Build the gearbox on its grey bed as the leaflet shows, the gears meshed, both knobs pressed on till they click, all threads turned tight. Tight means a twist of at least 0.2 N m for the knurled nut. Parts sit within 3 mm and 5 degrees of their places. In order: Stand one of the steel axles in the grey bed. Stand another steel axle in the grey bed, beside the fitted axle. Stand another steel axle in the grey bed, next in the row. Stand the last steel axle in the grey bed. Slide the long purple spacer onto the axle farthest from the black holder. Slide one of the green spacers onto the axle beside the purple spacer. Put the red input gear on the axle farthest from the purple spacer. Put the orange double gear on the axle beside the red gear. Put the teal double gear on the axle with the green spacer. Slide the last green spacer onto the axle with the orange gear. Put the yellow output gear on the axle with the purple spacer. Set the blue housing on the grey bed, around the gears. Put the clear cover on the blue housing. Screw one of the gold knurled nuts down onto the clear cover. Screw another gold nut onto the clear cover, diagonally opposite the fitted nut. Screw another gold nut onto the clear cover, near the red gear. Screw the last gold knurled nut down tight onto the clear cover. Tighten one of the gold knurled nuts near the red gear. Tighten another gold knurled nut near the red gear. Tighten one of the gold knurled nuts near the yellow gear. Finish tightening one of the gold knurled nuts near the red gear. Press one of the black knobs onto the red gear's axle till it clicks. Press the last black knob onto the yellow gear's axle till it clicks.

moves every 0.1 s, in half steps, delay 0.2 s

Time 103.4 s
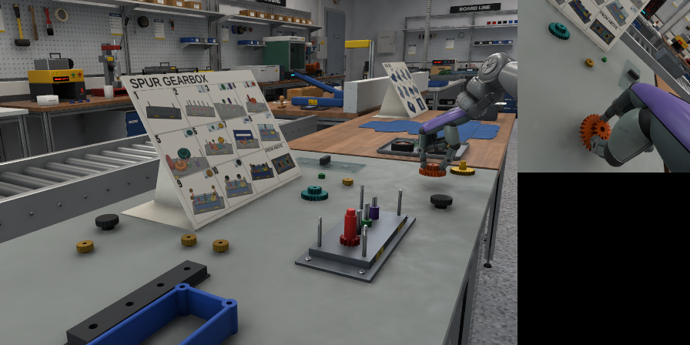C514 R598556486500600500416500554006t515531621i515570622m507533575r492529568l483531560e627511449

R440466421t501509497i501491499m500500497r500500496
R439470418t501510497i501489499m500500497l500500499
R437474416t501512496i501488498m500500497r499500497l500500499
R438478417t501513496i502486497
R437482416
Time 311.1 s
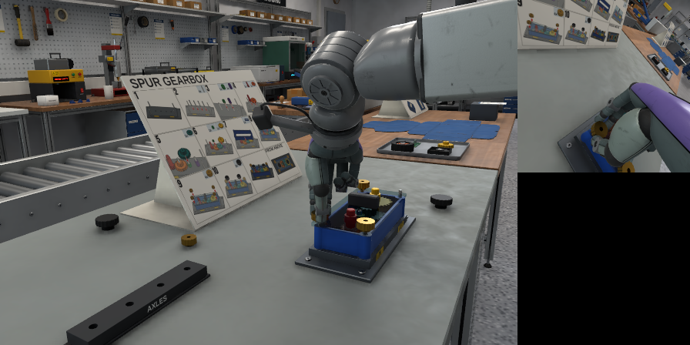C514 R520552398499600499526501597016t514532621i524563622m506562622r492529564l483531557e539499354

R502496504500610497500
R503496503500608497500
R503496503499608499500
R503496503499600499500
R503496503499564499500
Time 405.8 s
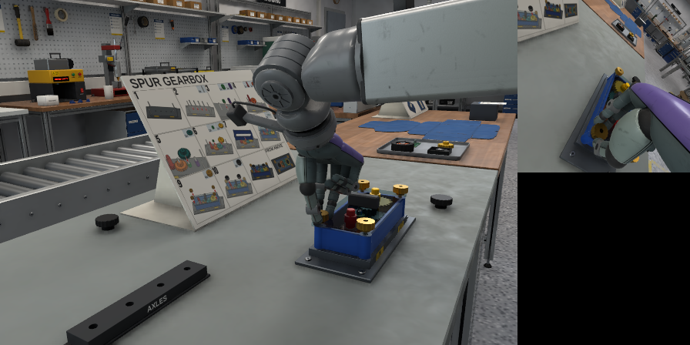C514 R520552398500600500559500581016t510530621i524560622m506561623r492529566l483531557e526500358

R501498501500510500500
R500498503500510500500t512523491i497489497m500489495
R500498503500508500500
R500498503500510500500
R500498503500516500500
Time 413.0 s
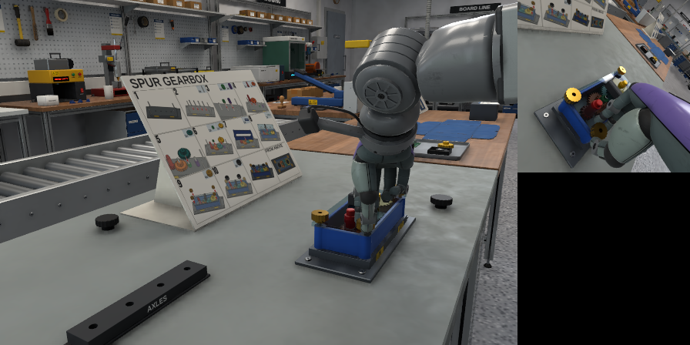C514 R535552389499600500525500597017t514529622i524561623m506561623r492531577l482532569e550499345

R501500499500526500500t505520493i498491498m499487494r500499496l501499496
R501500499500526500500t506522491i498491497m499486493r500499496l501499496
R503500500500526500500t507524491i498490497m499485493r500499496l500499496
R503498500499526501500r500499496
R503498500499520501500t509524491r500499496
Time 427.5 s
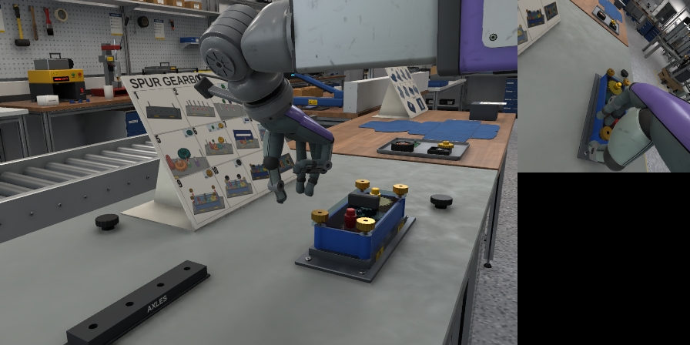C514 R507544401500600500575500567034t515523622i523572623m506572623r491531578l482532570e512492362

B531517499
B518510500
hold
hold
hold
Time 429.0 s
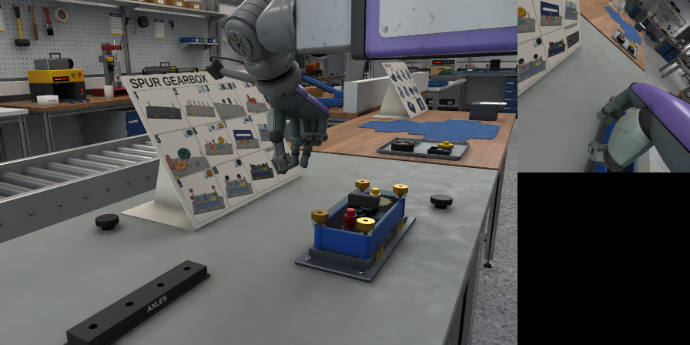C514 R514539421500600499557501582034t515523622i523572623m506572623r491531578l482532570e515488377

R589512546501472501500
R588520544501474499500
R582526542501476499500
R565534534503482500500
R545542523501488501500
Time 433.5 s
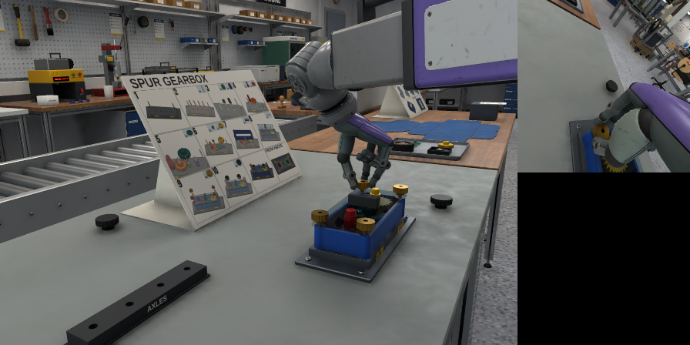C514 R545552438500600500595500530015t512531621i524559622m505563622r492528565l483531557e531499404

R503498497500510500500
R503498497499510501500
R501498499499510501500
R503498497500510500500
R501498496500510500500
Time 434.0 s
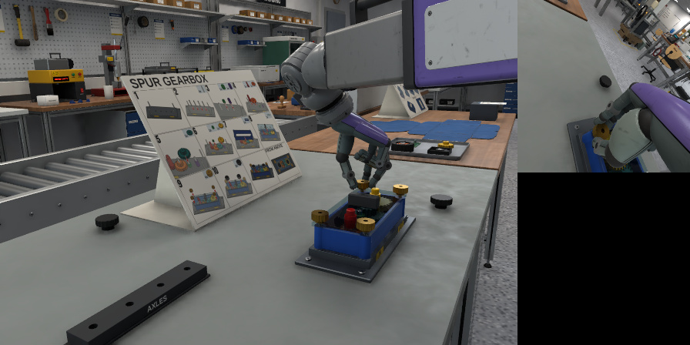C514 R545552438500600500598500518015t512531621i524559622m506563623r492529564l483531557e530499407

R500498497500510500500t512524490
R501498499500510500500
R503498497500508500500
R501498496499508501500
R501498496499510501500t513525490m499485493
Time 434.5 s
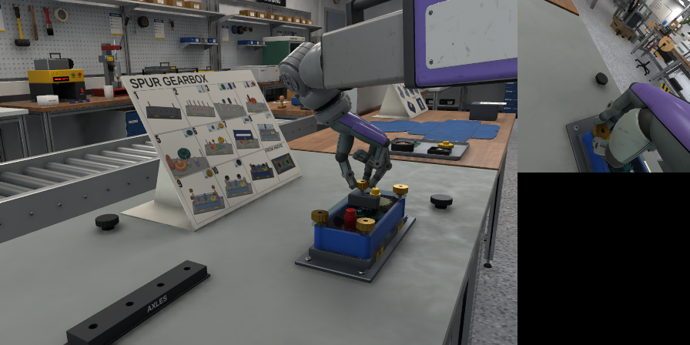C514 R545552438500600500600500510015t512531622i524559622m506563623r492529564l483531557e529500409

R501498496500510500500
R501498496500510500500
R501498496499510501500t506522490
R500498494499510501500t498518492i498491497m501484493
R498498493500510500500t492514493m501489495
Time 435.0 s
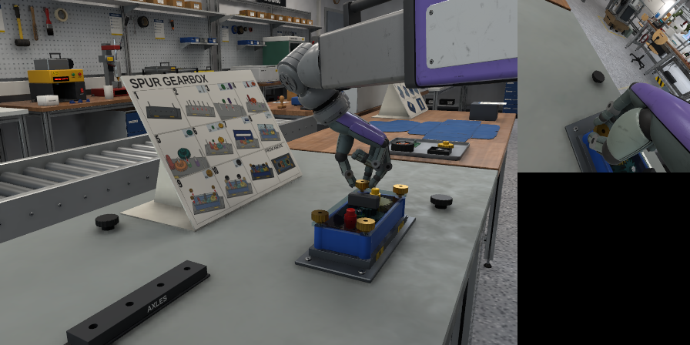C514 R545553438500600500600500502010t523535621i524557622m505563623r492529564l483531557e529500411

R496498493500510500500t492505498
R496498493500514500500
R496498493499520501500
R496498493499514501500t492508497i498490497m499486495
hold
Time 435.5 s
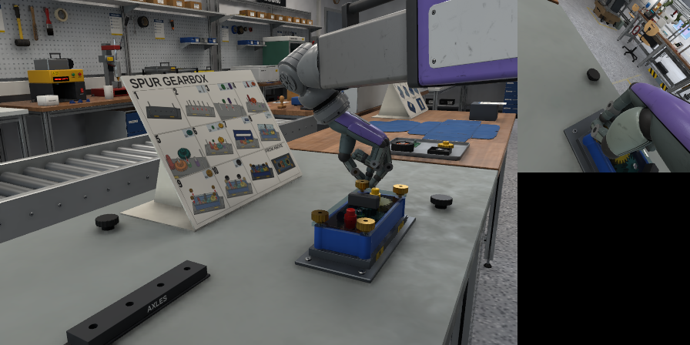C514 R546553439501600500600499491000t526548615i523555621m506561622r492529564l483531557e529500414

hold
Rt492509496i498488496m500485494
R500498497500500500500
hold
Rt493510496m500485494
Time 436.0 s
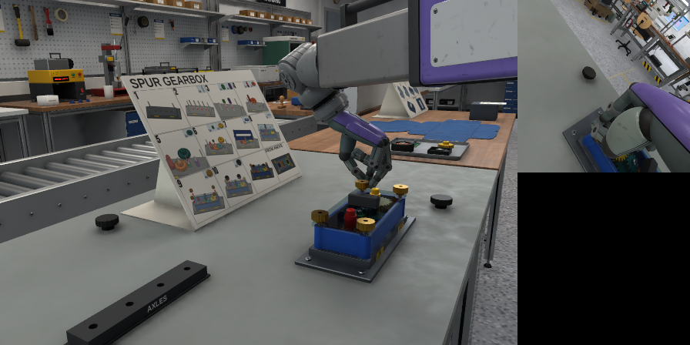C514 R546552439501600500599499485000t526547616i523555621m506561623r492529564l483531557e529500416

hold
R500498497500500500500
Rt492511495m498485493
Ri498488496
Rt493510495i498489496
Rt496509495
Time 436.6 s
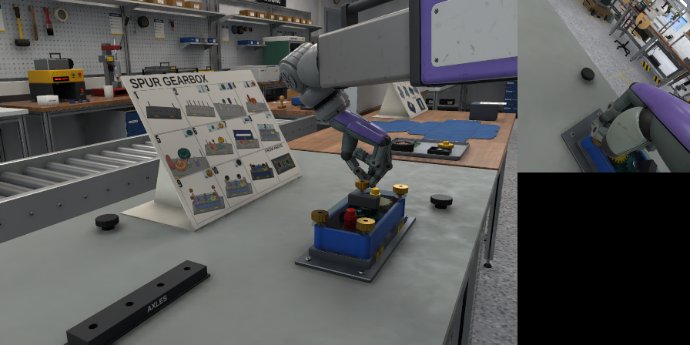C514 R547552439501600500599499485000t526547616i523555621m507558623r492529564l483531557e529500417

R494500497500490503500t495505497i499493498m499490495r499500500l500500502
R490500493500478503500t493491502i501504501m500500498r499501506l500500506
R488500492500470503500t491477505i501517503m500510500r500500508l500500508
R490498493499466501500t491472506m500513500r500502510l500500508
R493498493499450501500t488466507i500514501m500513500
R493504493500430500500t487465508m500506500r499502505
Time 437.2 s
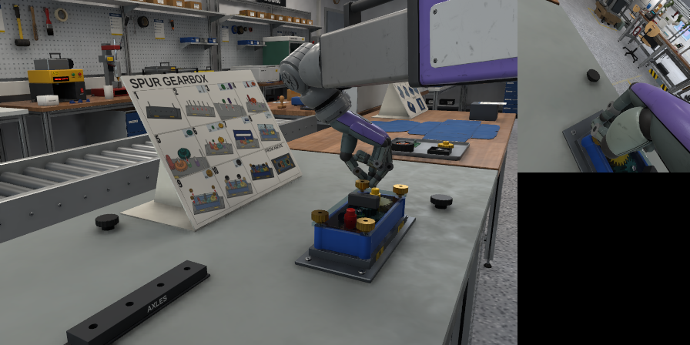C514 R547552438500600500600500497000t527549614i523561623m506561622r492529570l483531561e529499413

R496506493500416500500t485467507i500502500l500501505
R500500497501410501500t494494501m500499500
R503498497501410501500t500508499i500499499r500500501l500501502
R501498499501410501500t502512499i500498499l500501502
R501498499503434500500t502509499
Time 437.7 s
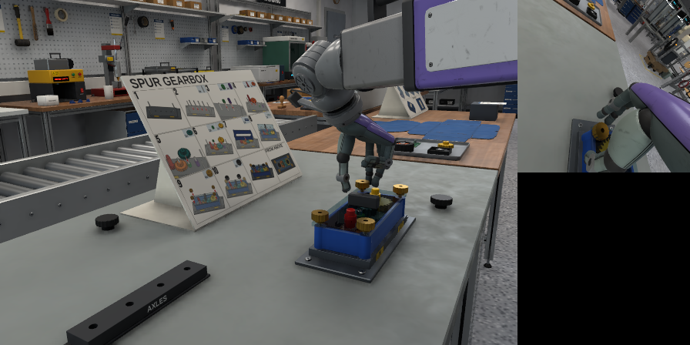C514 R545553438500600499583500556048t513510622i523574624m506572623r491531578l482532569e535499397

R503498500503468500500t501504500
R500498500t501502501
Rt500501501
Rt500499500
R503498500501502501500t500502500i500497500m500497500
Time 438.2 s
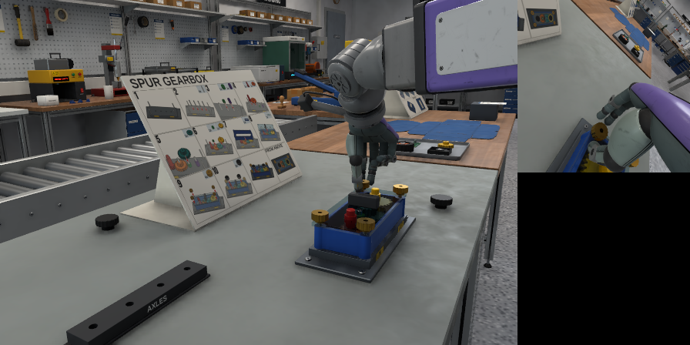C514 R545552438500600500549500587034t515523622i523572623m506572623r491531579l482532570e545499389

R504498498501504501500t500505500i500496500m500496500
R503500497500504500500i500496500m500496500
R503500497500506500500t500505500i500495500m500496500
R501498499500506500500t500505500i500495500m500496500
R500498500500506500500i500495500m500496500
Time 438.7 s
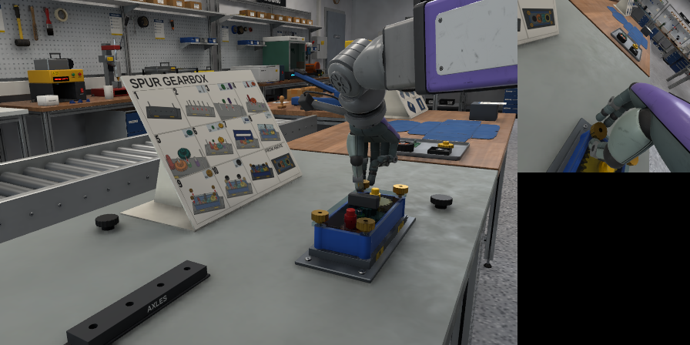C514 R546552437500600500551500586026t515527622i523568623m506568623r491531579l482532570e545499389

R500500500499506501500t500500499i500495499m500496500
R503500500499506501500t500499500i500499500m500496500
R503500500500508500500m500496500
R500498500501514499500m500495500
R500498500500522500500t500502500i500499500m500499500
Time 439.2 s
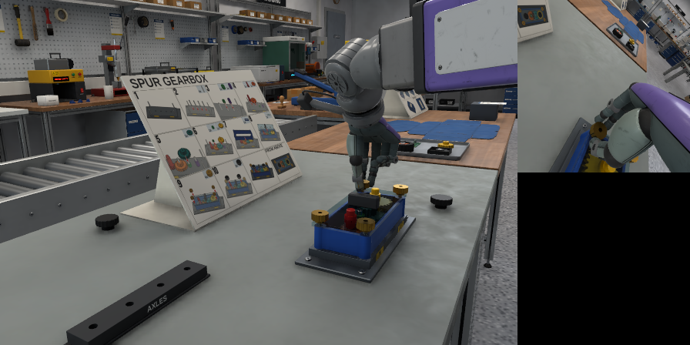C514 R546552437499600500556500583021t515528622i524564623m506562623r491531579l482532570e544499390

R500500500500528500500t501512497i499494499m500495498r500499497l500500499
R501500499500530500500t503522492i499489497m500490495r500499496l501499496
R501500499500532500500t504525490i498487497m499487494
R500498500500532500500t505525489i498487496m499487493r500499496l502499496
R500498500500530500500r500499496l502500496
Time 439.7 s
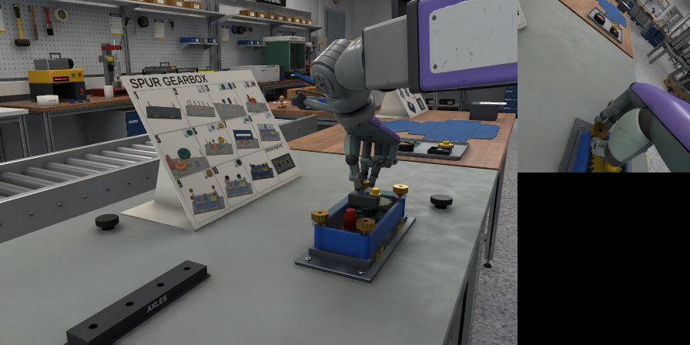C514 R546552437500600500574500568017t513530622i524562623m507561623r491531576l482532567e540499393

R501498499500528500500t507525489m500486493r500499496l501500496
R501498499499526501500t508525490r500499496l501499496
R501498501499526501500t509525490r500499496l500499496
R501498501499526499500i498487496r500499496
R501498501499526499500t511525490r500499496l500500498
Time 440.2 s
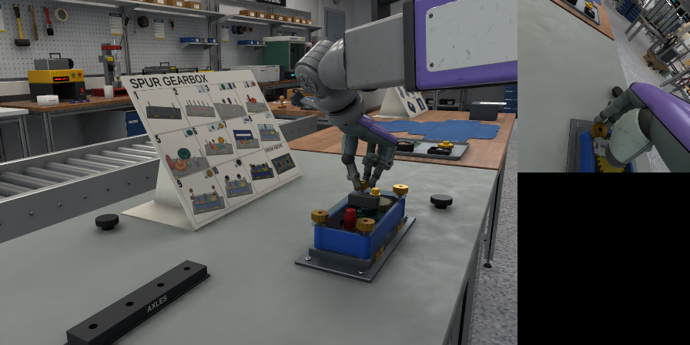C514 R546552437499600501589501546015t511531621i524561622m507560622r491529571l484531561e535499398

R501498501500526500500r500500496l500501498
R501498501500526500500t513525490r500500496
R501498501500526500500
R500498503499522501500t515525489r500500496
R500498503499516501500
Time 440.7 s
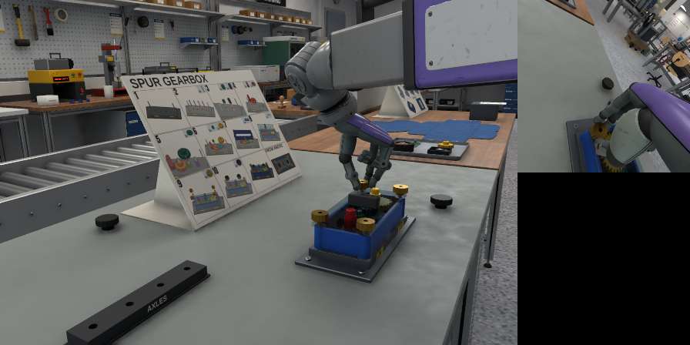C514 R546552437500600500597500524014t508531621i525560622m507560622r492529566l483531557e531499404

R501498501500510500500t517526488i496487496
R501498501500508500500
R501498501500510500500
R503498500500510500500
R501498499500510500500
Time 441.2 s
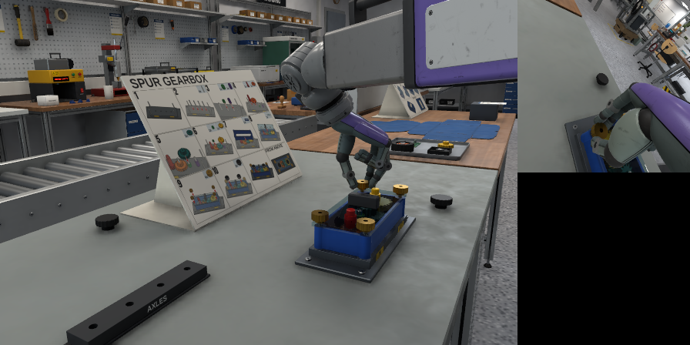C514 R545552437500600500599500513016t514530622i524561622m508562623r492528565l483531556e530499408

R501498499500510503500
R501498499500510503500
R503498500500510500500t512527488i497487496m498484492
R503498500500510500500
R501498499500510500500
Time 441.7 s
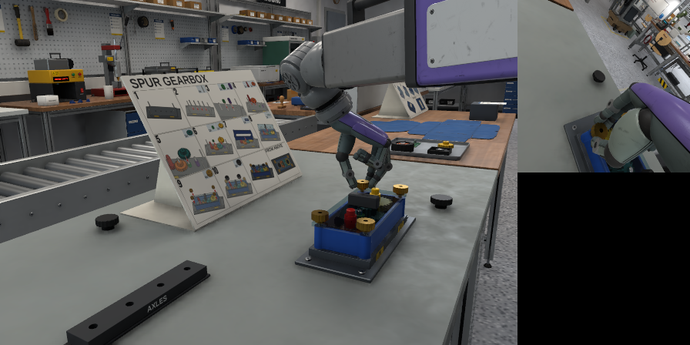C514 R545552437499600500600501505016t514530622i524561622m508562623r492528565l483531556e530499410

R500498500500510500500
R501498501500510500500
R501498501500510500500
R501498501500510500500t514527488m497485493
R501498501500510500500
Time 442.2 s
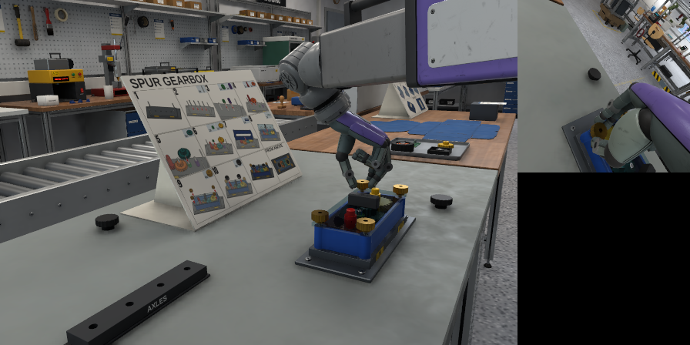C514 R546552437500600500600500497017t514530622i523561622m508561623r492528565l483531556e529499412

R501498501500510500500
R503498503500514500500m500490496
R501498501499522501500
R501498501500526500500t501525489i498486496
R501498499500526500500t492517493m501488494
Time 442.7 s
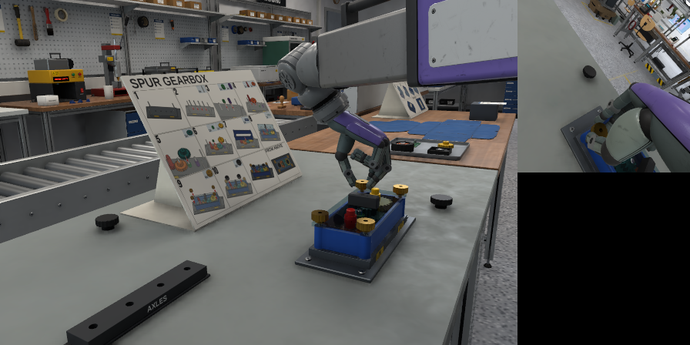C514 R546552437500600500599500486011t527534620i523560622m504559622r492528565l483531556e529499414

R499498499501524501500t490508497i499491497m501489495
R497498497499526501500
R497498497499520501500
Rt490508496
hold
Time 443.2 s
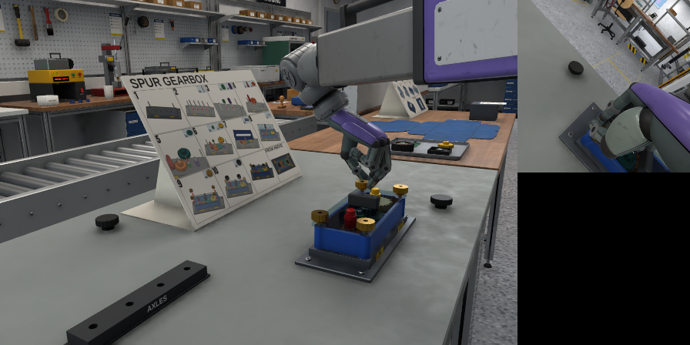C514 R546552438500600500593500463000t529546616i523557621m505559622r492528565l483531556e529499421

R496500496
R500498497500500500500
hold
R499498499
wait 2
R501498499500500500500
hold
Rt492511495i498491497m500486493
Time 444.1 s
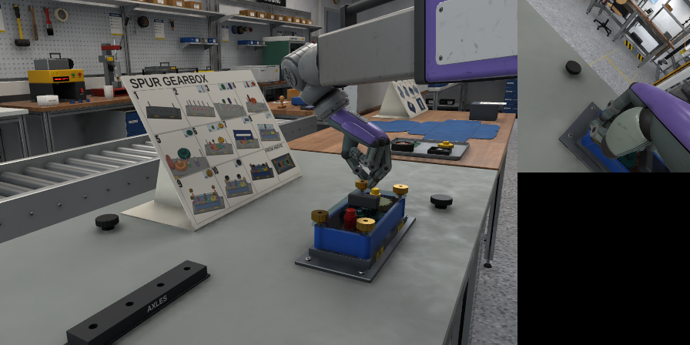C514 R547552438500600500592500461000t527546616i523555621m505559623r492528565l483531556e530499422

Rt492510495i498492497
R501498499500500500500t492509494i498493497
Rt492509495i499494498m501486494
hold
Rt493506496i499495499
R496498499500496500500t496505496i499496499
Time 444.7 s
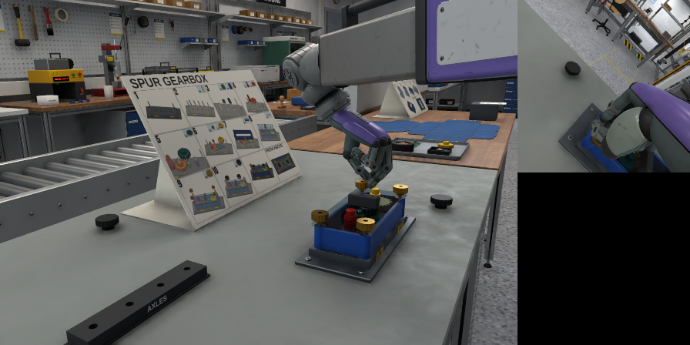C514 R547552438500600500592500460000t526548615i522554621m505557622r492528565l483531556e530499423

R491498497500484500500t495497499i499501500m500494496r500501502l501500503
R489498497501472501500t493483504i501512502m501506499r500500503l501499507
R489498498501466501500t492473506i501517502m501514500r500501508l499501509
R490498496500460500500t490471507i502517502m501515501l499501511
R491500495499434501500t486470508r500501504
